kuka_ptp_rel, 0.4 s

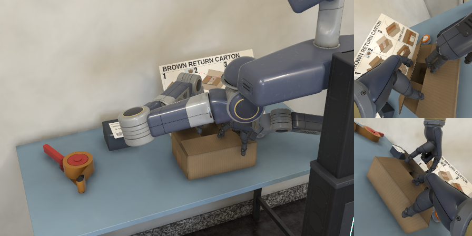R joints 24 18 -102 114 -30 -78 58, 336 97 106, 31 14 -94, 86 38 34, 91, tips 15 -7 125, 24 101 125, 7 98 125, -10 41 66, -22 39 60. L joints 67 77 -98 114 76 -52 -4, 424 157 153, 2 3 -100, -62 79 1, 94, tips 15 7 124, 23 -103 124, 7 -101 125, -10 -40 66, -22 -39 59. Torso joints 571. Base. Camera -915 816 1053, 80 -33 -51, -39 -92 -2

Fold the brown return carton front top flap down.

R: PTP_REL {A1 -0.02, A2 0.04, A3 0.13, A4 -0.06, A5 0.12, A6 0.08, A7 -0.04}
R: GRIP(91.8)
R: SET_middle({middle_x -0.1, middle_y 0.9, middle_z -0.1})
L: PTP_REL {A1 3.19, A2 -5.01, A3 -5.51, A4 -1.51, A5 -2.40, A6 3.96, A7 -4.47}
L: GRIP(89.9)
L: SET_index({index_x 0.5, index_y 2.2, index_z 0.9})
